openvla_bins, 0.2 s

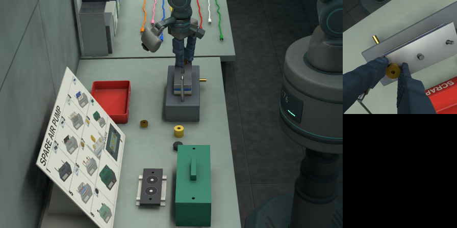R 32 -172 1910, 2 79 61, -72 43 -54, 23. Camera 1146, -2 -80 -60

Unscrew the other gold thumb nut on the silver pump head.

132 129 126 125 55 73 0
